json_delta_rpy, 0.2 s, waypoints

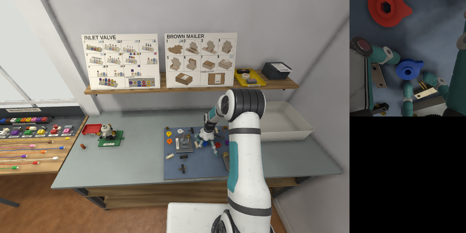R 601 -16 18, 0 0 -100, -23 97 0, 53, tips 0 -33 136, 112 -37 130, 21 29 138, -21 29 138, -112 -36 130. Base. Camera 25 189 857, 71 1 -71, 2 -100 0

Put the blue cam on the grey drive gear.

{"arm": {"position": {"x": -0.2, "y": -0.2, "z": -6.8}, "rotation": {"roll": 0.0, "pitch": -0.1, "yaw": 0.0}, "grip": 0.33, "thumb": {"thumb_x": 0.0, "thumb_y": 1.0, "thumb_z": -1.0}, "index": {"index_x": 0.7, "index_y": 0.7, "index_z": -0.6}, "middle": {"middle_x": 0.0, "middle_y": 0.0, "middle_z": -1.0}, "ring": {"ring_x": 0.0, "ring_y": 0.0, "ring_z": -1.0}, "little": {"little_x": -1.3, "little_y": -0.1, "little_z": -0.3}}, "base": {"forward": -0.1, "left": 0.0, "turn_left": 0.0}}
